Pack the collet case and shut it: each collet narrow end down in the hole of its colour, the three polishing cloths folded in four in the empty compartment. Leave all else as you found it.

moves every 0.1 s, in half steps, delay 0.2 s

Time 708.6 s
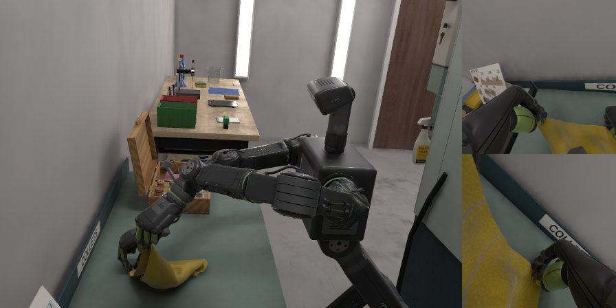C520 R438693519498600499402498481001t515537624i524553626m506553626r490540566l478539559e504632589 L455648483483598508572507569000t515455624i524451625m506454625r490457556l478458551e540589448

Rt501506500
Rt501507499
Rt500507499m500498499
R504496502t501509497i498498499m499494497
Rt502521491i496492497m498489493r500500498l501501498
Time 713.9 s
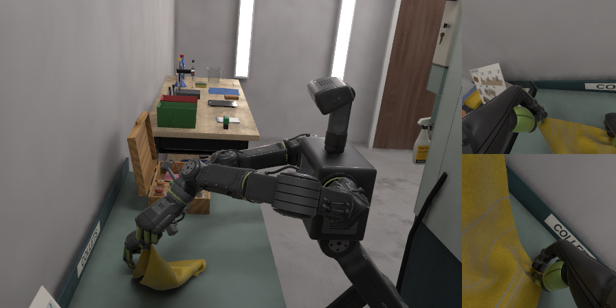C520 R443693519500600500404500474002t515538625i524555625m507555625r490540566l479539559e503634594 L455648483483598508572507569000t515455624i524451625m506454625r490457556l478458551e540589448

Rt500507499i500494499m500494499
Rt500505499i499497499m499497499
R504500505t502518494i497491497m499491496r500500499l500501499
R505492503t503530487i496486494m498486492r500500497l500500498
R503484504t505537481i495482491m498482489l501500497
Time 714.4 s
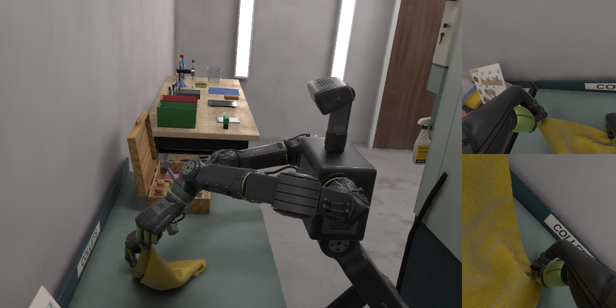C520 R443692519499600500404499474000t514538626i524552626m507553627r490540566l479539559e503634595 L455648483483598508572507569000t515455624i524451625m506454625r490457556l478458551e540589448

R503480504r500500497l501500497
R503486504i494484492r500500497
Rl500500498
Rt505535482r500500497l500500498
Rl500501498
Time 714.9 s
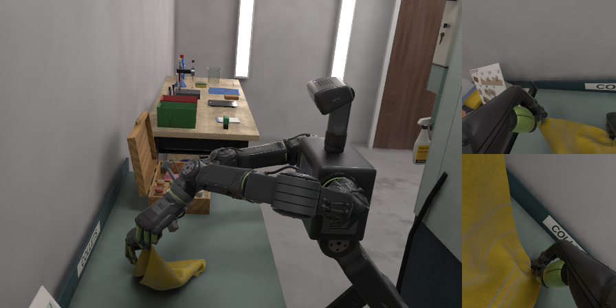C520 R444690519500600500404500474000t514540625i523551626m506553626r491540561l479539555e502633595 L455648483483598508572507569000t515455624i524451625m506454625r490457556l478458551e540589448

Rr500500497l500501498
Ri497482492r499501498l500501498
hold
Rr500501499l500501499
Rr500501499l500501499
R502492505 L501494503500502500500
R501488510499500502500r500501499l500501499 L500488504500506500500
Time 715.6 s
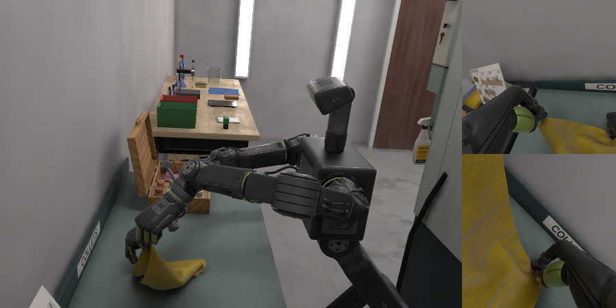C520 R444690519500600500404500474000t514540625i522551626m506553626r490541557l478541552e502633595 L455648483483598508572507569000t515455624i524451625m506454625r490457556l478458551e540589447

R501482514r500501499 L497484505498508499500
R502480517497502501500 L499482506498508499500
R501478519r499501499 L498482508498508499500
R500478521497502501500 L496480507498508499500
R501474523497500501500 L495478509498510499500
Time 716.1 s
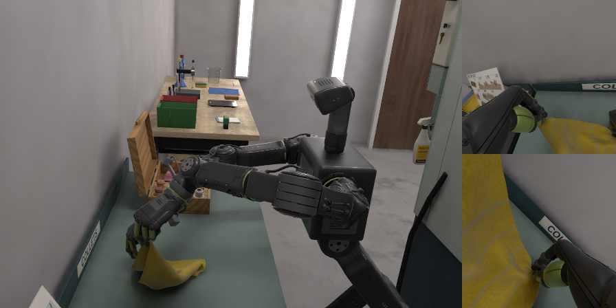C520 R443686522499600499403499474000t514540625i522551626m506553626r490542556l478542551e501631599 L455646484484598508576507565000t515455624i524451625m506454625r490457556l478458551e541589447

R501470528497500501500 L497476510498512499500
R502464530496502500500 L498476512496512498500
R502460533 L497474514496512498500
R501454539497500501500 L496472516496514498500
R503448545497500501500 L495470518496516498500
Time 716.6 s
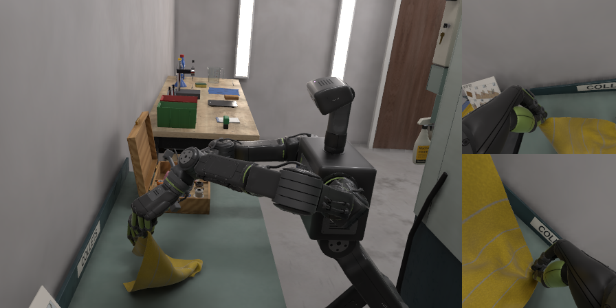C520 R443679528498600495403497476000t514540625i522551626m506553626r490543556l478542551e500628607 L453640486487599507582507556000t515455624i524451625m506454625r490457556l478458551e541587448

R505442550496502500500 L495468522496518498500
R504434555495502502500 L495466527496522500500
R505430557495502502500 L495464529496522500500
R505426562497502501500 L496466532496522500500
R505426562497502501500 L495468534496522498500
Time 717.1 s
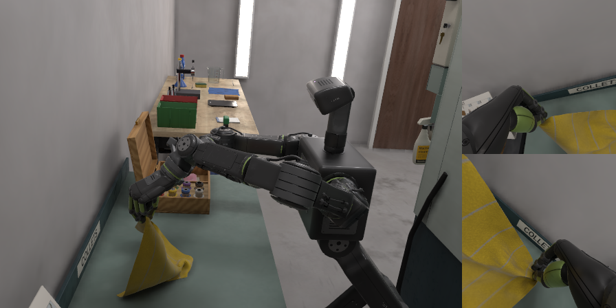C520 R443662543497600491403495477000t514540625i522551626m506553626r490543556l478542551e500619624 L451631492490599506592507539000t515455624i524451625m506454625r490457556l478458551e540585451

R505428562497502501500 L495470534496524498500
R505430562496502500500 L496474537496524500500
R505434557496502500500 L497478535496522500500e490490519
R505440553 L497480535496520500500
R505444550498502499500 L499482536497520501500
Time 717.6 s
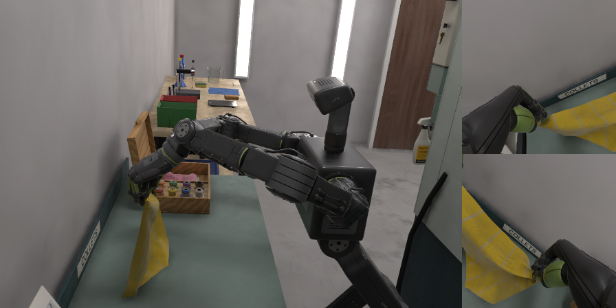C520 R444643559496599488402493479000t514540625i522551626m506553626r490543556l478542551e504611638 L449624501492600504598507518000t515455624i524451625m506454625r490457556l478458551e538582455

R502450547 L500486534497520501500
R502456542 L499490531497520501500
R502460538498500499500 L498492529498518499500
R503462536 L500494530498518499500
R502466533 L501494528497516501500
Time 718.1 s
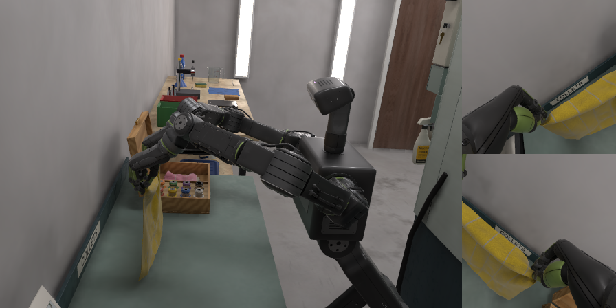C520 R444631570496599487402493480000t514540625i522551626m506553626r490543556l478542551e507607645 L448621509493600503600507501000t515455624i524451625m506454625r490457556l478458551e536582457

R502468530497502501500 L502494526497514501500
R502472526 L501496523497512501500
R504476522 L500498521498512499500
R503482515 L501496512500508500500
hold
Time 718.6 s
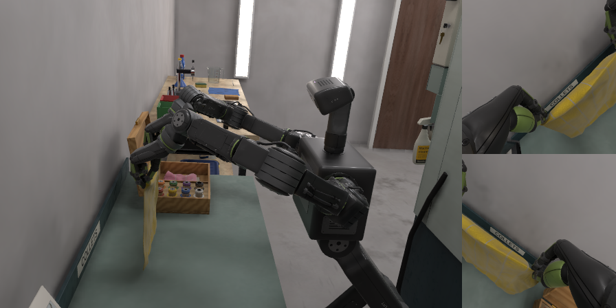C520 R444622579496599485402493482000t514540625i522551626m506553626r490543556l478542551e511604650 L448621517493600501599507486000t515455624i524451625m506454625r490457556l478458551e532582461

L503498499
hold
hold
hold
hold
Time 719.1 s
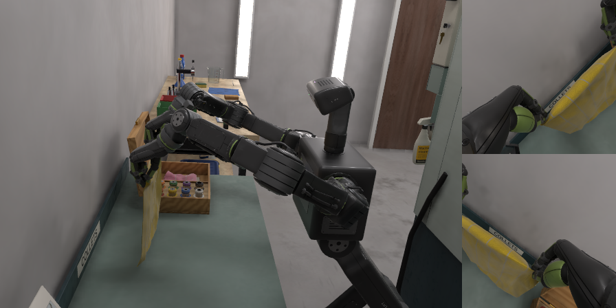C520 R444621580496599485402493482000t514540625i522551626m506553626r490543556l478542551e511604650 L448621517493600502599507485000t515455624i524451625m506454625r490457556l478458551e532582461

R503500499
hold
hold
hold
hold
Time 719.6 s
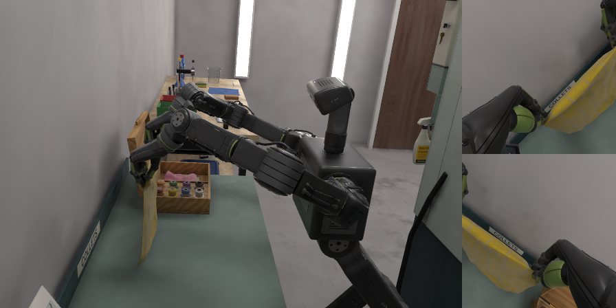C520 R444622579496599485402493482000t514540625i522551626m506553626r490543556l478542551e511604650 L448621517493600502599507485000t515455624i524451625m506454625r490457556l478458551e532582461

hold
hold
hold
hold
hold
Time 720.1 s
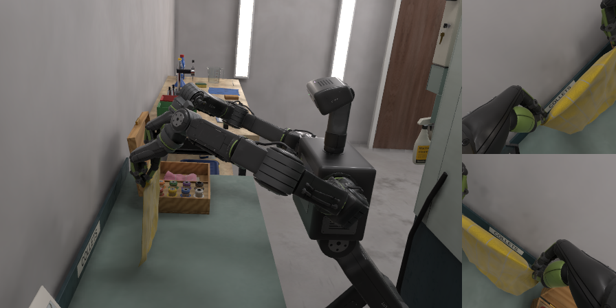C520 R444622579496599485402493481000t514540625i522551626m506553626r490543556l478542551e511604650 L448621517493600502599507485000t515455624i524451625m506454625r490457556l478458551e532582461

hold
hold
hold
hold
hold
